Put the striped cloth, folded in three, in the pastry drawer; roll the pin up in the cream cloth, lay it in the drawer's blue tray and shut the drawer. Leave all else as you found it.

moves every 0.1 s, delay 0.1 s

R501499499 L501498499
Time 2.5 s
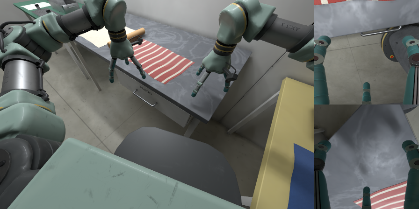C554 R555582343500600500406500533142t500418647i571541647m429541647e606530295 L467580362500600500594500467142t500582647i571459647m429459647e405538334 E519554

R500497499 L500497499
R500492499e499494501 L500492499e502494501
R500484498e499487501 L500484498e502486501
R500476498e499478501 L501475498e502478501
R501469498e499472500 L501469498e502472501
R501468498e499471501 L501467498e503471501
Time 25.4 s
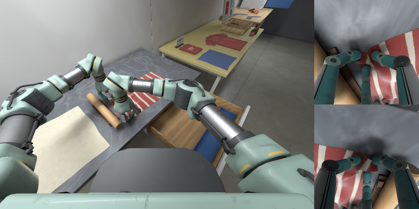C550 R461627340500600500413500450026t500479647i516509647m480512647e529567324 L427627376500600501550499586025t500519646i517490647m481487646e397568312 E500550

R498502502t500505500i495497500m504497500 L504503495t500495500i495503500m503503500
R498501502t500504500i495497499 L503503495t500496500i495503500m503503501
R498502502t500504500i495497499m503497500 L503504495t500496500i495503500m502503501
R499501502t500504500i495497499m503497500 L504504495t500496501i495502500m503503501
R499501502t500504500i496497500m503498500 L504504495t500496500i495502499m503503500
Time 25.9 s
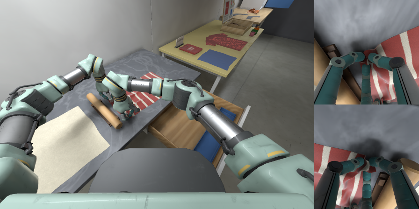C550 R460627341500600500413500451011t500487646i510506646m485509646e528567323 L428627375500600501550499586012t500512646i511494647m486491646e397568311 E500550

R499501502t500503501i496498501m503498501 L504504495t500495500i494503499m503503500
R499502502t500504501i496497500m503498501 L503504495t500494499m504503500
Rt500505500i494497499m504498500 L503504495t500498500i497501499m504503500
R500503501t500501500i495497499m505497500 Lt500499499m505503500
R500502500t500500499i497498498m505496499 L502505496499500500500m505503500
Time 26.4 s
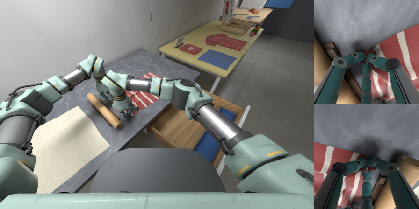C550 R459626342500600500413500451006t500490648i508505649m488508647e527566323 L429627375500600501550499586007t500509648i512495648m490494647e396568311 E500550

Rm506496499 L501504497m505504499
Rt500507497i491496495m506496496 Lt500494497i491503496m505504497
Rt500514494i483491490m513492492 Lt500487494i484507491m512508492
Rt500519490i476488484m519488486 Lt500482490i477511485m519511486
Rt500519489i475486482m521487485 Lt500482489i476512484m520512485
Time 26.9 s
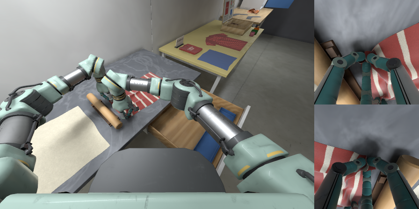C550 R459627342500600500413500451004t500490647i508504648m491506647e527566323 L429627374500600501550499586005t500509647i511495647m492494647e396568311 E500550

Lt500482490
Li477512485
R502496499 L500498499
R504487500 L501490500
R507476500 L503478502499500500500
R509465500 L505465504
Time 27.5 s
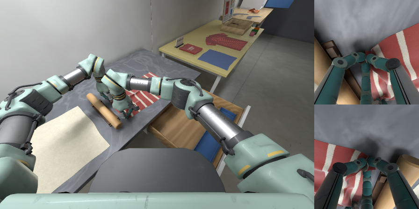C551 R460624342500600500413500451004t500491647i508504648m491506647e528564323 L429625374500600500550500586003t500508647i510496647m493494646e397566311 E500550

R510461500 L506460504
R509463499 L505462504
R507473499 L504472502
R505484499 L502484501499500500500
L501493500
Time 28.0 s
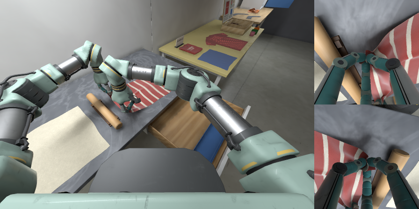C551 R463612343500600500413500451004t500491647i508504648m491506647e531556325 L431612376500600500550500586003t500508647i510496647m493494646e398558313 E500550

R501497499
hold
hold
hold
R506488502502498500500 L505487499502498500500
R511477505503497500500 L510476500503497501500
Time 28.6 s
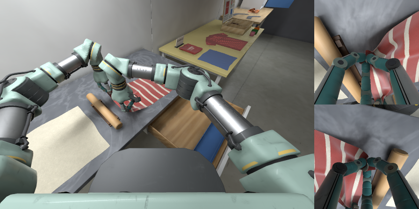C551 R463611343500600500413500450004t500491647i508504648m491506647e531556325 L431611376500600499550501586003t500508647i510496647m493494646e398558313 E500550

R519463510504495500500 L516460501505495501500
R525455512505493500500 L520451501506493501500
R532448516507489500500 L523445500508489500500
R537445519509484499500 L524445499509484499500
R540444522511481499500 L525445497510481498500
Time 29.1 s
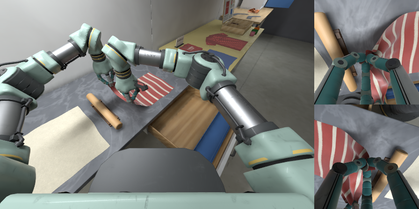C551 R473594349500600508420504440004t500490647i508504648m491506647e541542328 L438593377499600508540493592003t500508647i510496647m493494646e399549315 E500550

R542444523511480498500 L526445496511480498500
R544445523511480498500 L528445495511480498500e509470504
R545446523511480498500e541466495 L530447494511480499500e512467505
R544449522510480498500 L532451492509480498500
R543454521509481496500 L533456490508481496500e516473505
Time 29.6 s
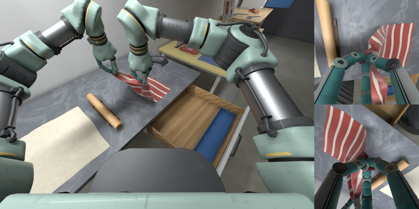C551 R490572359497597523440517422004t500490647i508504648m491506647e558527327 L449572376497597523512478597003t500508647i510496647m493494646e402537316 E500550

R541459520507481493500 L535459488506480492500e518476506
R539463518506480491500 L537461487504480489500e517480505
R539467517506480489500 L539465484502479487500e519487507
R539468517506479488500 L541467483502479487500e520487507
R540469516506479488500 L543469481502478487500e521487507
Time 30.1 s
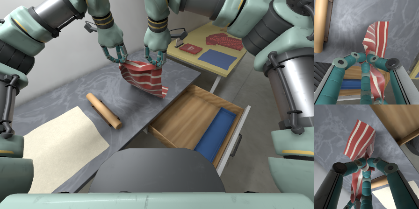C551 R505557368501595532466530411003t500490647i508505648m490505647e569514322 L464557371503596528481473594003t500508647i510496647m493493646e409529318 E500550

R541470516505479488500 L544469481502479487500
R541470516505479488500 L545470480502479486500
R541471516505480488500 L544470480502479486500e524487506
R541471515506480488500 L544472480502478486500e525488506
R542473512506480488500 L545473480502479486500e527488506
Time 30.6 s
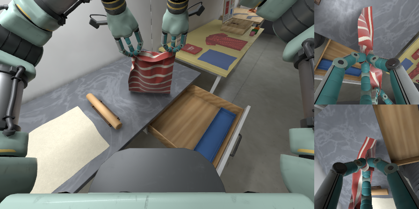C551 R522546375507592539499540408003t500490647i508505648m490505647e577506317 L481546364511593534449476583003t500508647i510496647m493493646e417523320 E500550

R543475509505480488500 L546476479501479486500e529489506
R544478506504480488500 L547480478500480486500e531490506
R545481502501482488500 L552483475497482486500e537493507
R546483499499485488500 L557486473494484486500e542494507
R548485495497487488500 L562490471492486486500e547497507
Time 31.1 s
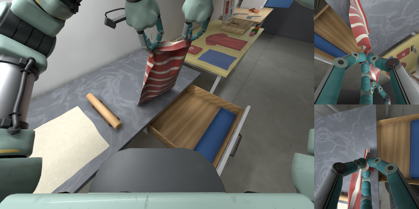C551 R539537378510589545529541414004t500490647i507505648m490504647e588501310 L501538355520591536426490566003t500508647i510496647m493493646e430519323 E500550

R550488492496487488500 L565494470491486486500
R550491489496487488500 L565497469491486485500
R547494488496487488500 L564500469491487485500
R541501490495488489500i476485483 L556507473491488487500e542515505
R533509492494490490500 L545515479491489490500e534517504
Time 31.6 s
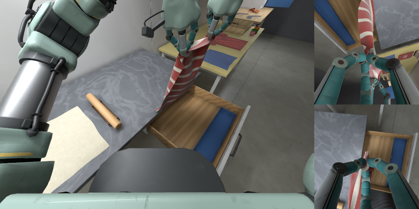C550 R559534375517589543550530419004t500490647i507505648m490504647e598498302 L528537344531590530415513551003t500508647i510496647m493493646e450520325 E500550

R522520496493493495500 L529524487492492495500
R512528499492495499500 L515531494492496500500
R503534502492497502500 L504535500493499503500
R498535504492498504500 L498536503493501505500
R495536505492499504500 L495537504494501505500
